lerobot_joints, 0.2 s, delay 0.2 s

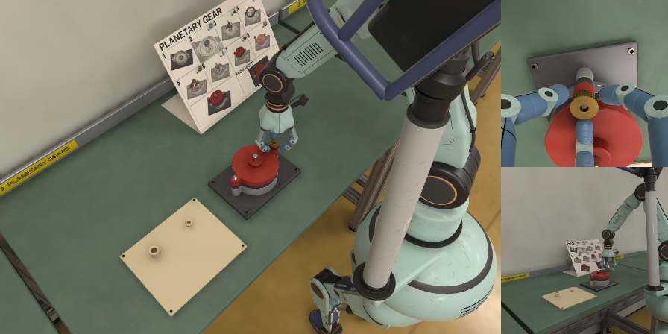R joints -25 15 123 -5 35 -124, 346 164 99, 0 0 -100, -89 45 0, 34, tips 0 -26 146, 21 13 146, -22 13 146. Torso joints 280. Base. Camera -216 601 969, 49 -31 -81, -54 -84 -1
{"j1.pos": -24.7, "j2.pos": 14.6, "j3.pos": 123.0, "j4.pos": -5.4, "j5.pos": 35.5, "j6.pos": -124.0, "grip.pos": 24, "thumb_x.pos": 0.0, "thumb_y.pos": -25.6, "thumb_z.pos": 146.2, "index_x.pos": 21.5, "index_y.pos": 12.6, "index_z.pos": 146.2, "middle_x.pos": -21.7, "middle_y.pos": 12.5, "middle_z.pos": 146.5, "t1.pos": 280.0, "forward.pos": 0.0, "left.pos": 0.0, "turn_left.pos": 0.0}

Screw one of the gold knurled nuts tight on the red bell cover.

{"j1.pos": -24.7, "j2.pos": 14.6, "j3.pos": 123.0, "j4.pos": -5.4, "j5.pos": 35.5, "j6.pos": -124.1, "grip.pos": 16, "thumb_x.pos": 0.0, "thumb_y.pos": -21.9, "thumb_z.pos": 146.3, "index_x.pos": 14.2, "index_y.pos": 8.6, "index_z.pos": 146.3, "middle_x.pos": -18.6, "middle_y.pos": 9.9, "middle_z.pos": 146.7, "t1.pos": 280.0, "forward.pos": 0.0, "left.pos": 0.1, "turn_left.pos": 0.0}
